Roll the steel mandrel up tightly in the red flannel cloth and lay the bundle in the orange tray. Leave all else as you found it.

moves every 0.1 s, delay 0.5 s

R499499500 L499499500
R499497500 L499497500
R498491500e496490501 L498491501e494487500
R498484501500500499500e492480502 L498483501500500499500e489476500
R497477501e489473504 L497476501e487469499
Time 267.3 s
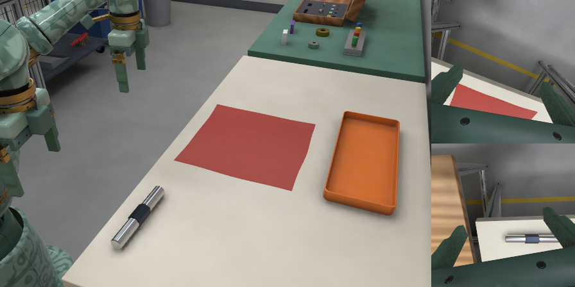C536 R422608382501600500517500598110e389574322 L449610468500600499517501598110e425569536

R497473500e490471505 L497473500e488469497
R499471500e490470506 L499471500e488469496
R500474500e491473505 L499474500e490472497
R499477500e492475504 L499477500e492475498
R499477500e492474504 L500478500e492475497
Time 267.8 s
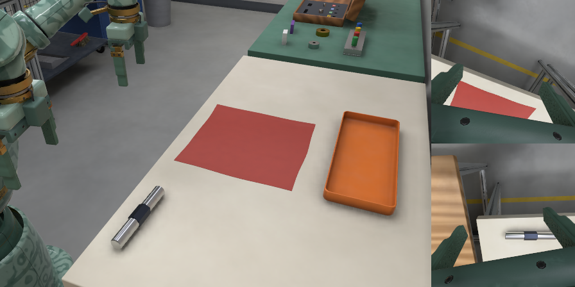C536 R422603382501600500517500599110e387570322 L448604468501600499517501598110e423564536

R500479500e493475504 L500478500e493476497
R500477500e493474505 L500476500e492475497
R500478500e493475505 L500478500e493476497
R500480500e494477504 L500480500e494478497
R501480500e495477504 L500480500500500500500e494478497
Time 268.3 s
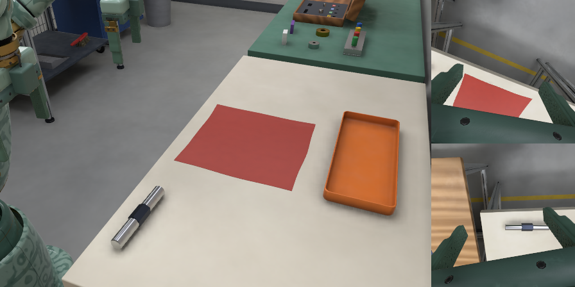C536 R421589382501600500517499599110e382555325 L448591468501600499518501598110e417548534

R501482499e495477504 L501482500e495479497
R501487500500500500500e496481503 L501488500e497483498
R500495500 Le499491499
L501500500500500500500
hold
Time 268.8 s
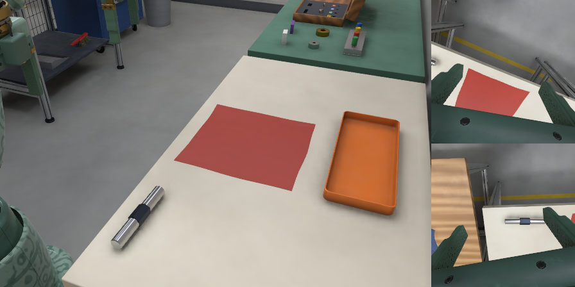C536 R422578382501600500517499599110e378542327 L448579468501600499518501598110e413536532

hold
R499498500 L498497501500500500500
hold
B501501500
B502502499
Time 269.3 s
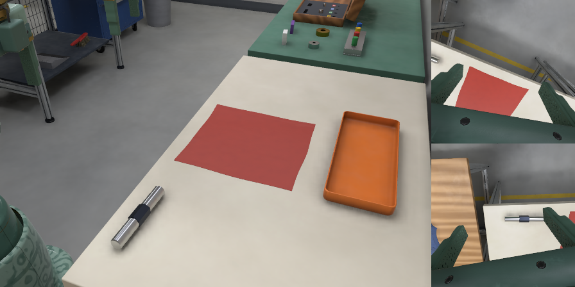C536 R422575382501600500517499599110e376535328 L449576468500600499517501598110e412529531

B504504497
B507507496
B509509495
B510510494
B512512493
